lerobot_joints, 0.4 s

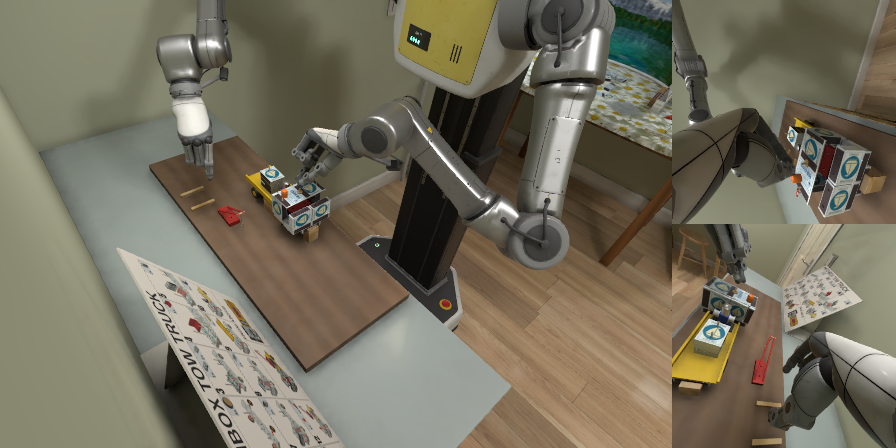R joints 66 66 -84 111 88 -33 -13, 608 -198 983, -1 0 -100, 38 93 0, 37, tips 13 14 134, 16 88 135, 6 47 80, -11 43 71. L joints 23 30 -43 135 45 -69 -49, 486 -4 1017, 56 -25 -79, 35 94 -5, 0, tips 17 -41 135, 18 -54 135, 7 -47 73, -11 -45 65. Torso joints 845. Base. Camera 879 523 1535, -49 -51 -70, -77 64 7
{"right_j1.pos": 66.0, "right_j2.pos": 65.5, "right_j3.pos": -83.7, "right_j4.pos": 110.6, "right_j5.pos": 87.6, "right_j6.pos": -33.2, "right_j7.pos": -12.5, "right_grip.pos": 36, "right_thumb_x.pos": 12.6, "right_thumb_y.pos": 14.2, "right_thumb_z.pos": 134.0, "right_index_x.pos": 16.5, "right_index_y.pos": 87.6, "right_index_z.pos": 135.3, "right_middle_x.pos": 6.3, "right_middle_y.pos": 47.2, "right_middle_z.pos": 80.2, "right_ring_x.pos": -10.6, "right_ring_y.pos": 43.4, "right_ring_z.pos": 70.9, "left_j1.pos": 23.2, "left_j2.pos": 29.6, "left_j3.pos": -42.8, "left_j4.pos": 135.0, "left_j5.pos": 44.8, "left_j6.pos": -68.9, "left_j7.pos": -49.5, "left_grip.pos": 0, "left_thumb_x.pos": 17.0, "left_thumb_y.pos": -41.3, "left_thumb_z.pos": 134.5, "left_index_x.pos": 18.1, "left_index_y.pos": -54.3, "left_index_z.pos": 135.3, "left_middle_x.pos": 6.7, "left_middle_y.pos": -47.3, "left_middle_z.pos": 73.1, "left_ring_x.pos": -11.2, "left_ring_y.pos": -45.0, "left_ring_z.pos": 64.9, "t1.pos": 844.7, "forward.pos": 0.0, "left.pos": 0.0, "turn_left.pos": 0.0}

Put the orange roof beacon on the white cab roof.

{"right_j1.pos": 66.0, "right_j2.pos": 65.5, "right_j3.pos": -83.7, "right_j4.pos": 110.6, "right_j5.pos": 87.6, "right_j6.pos": -33.2, "right_j7.pos": -12.6, "right_grip.pos": 36, "right_thumb_x.pos": 13.0, "right_thumb_y.pos": 14.2, "right_thumb_z.pos": 134.1, "right_index_x.pos": 16.5, "right_index_y.pos": 88.3, "right_index_z.pos": 135.3, "right_middle_x.pos": 6.3, "right_middle_y.pos": 47.2, "right_middle_z.pos": 80.3, "right_ring_x.pos": -10.6, "right_ring_y.pos": 43.8, "right_ring_z.pos": 70.5, "left_j1.pos": 30.5, "left_j2.pos": 25.2, "left_j3.pos": -40.7, "left_j4.pos": 132.2, "left_j5.pos": 47.2, "left_j6.pos": -82.3, "left_j7.pos": -30.2, "left_grip.pos": 22, "left_thumb_x.pos": 13.9, "left_thumb_y.pos": -22.4, "left_thumb_z.pos": 134.1, "left_index_x.pos": 15.9, "left_index_y.pos": -78.7, "left_index_z.pos": 135.6, "left_middle_x.pos": 6.7, "left_middle_y.pos": -47.2, "left_middle_z.pos": 80.6, "left_ring_x.pos": -11.1, "left_ring_y.pos": -43.1, "left_ring_z.pos": 71.1, "t1.pos": 844.7, "forward.pos": 0.0, "left.pos": 0.0, "turn_left.pos": 0.0}
